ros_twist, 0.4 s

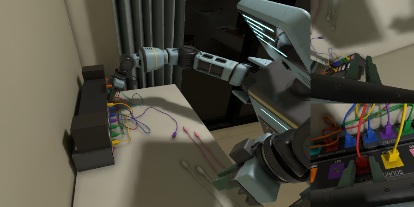R 705 -528 918, 50 0 -87, -1 100 -1, 31. L 488 159 1092, 30 -41 -86, 80 60 -1, 14. Base. Camera 667 344 1433, -19 -81 -56, -97 24 -2

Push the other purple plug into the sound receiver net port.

right_twist: {linear: {x: -0.011, y: 0.002, z: 0.010}, angular: {x: 0.00, y: 0.00, z: 0.01}}
right_gripper: {position: 0.031}
left_twist: {linear: {x: 0.000, y: 0.000, z: 0.000}, angular: {x: 0.00, y: 0.00, z: 0.00}}
left_gripper: {position: 0.014}
cmd_vel: {linear: {x: -0.001, y: 0.000}, angular: {z: -0.002}}
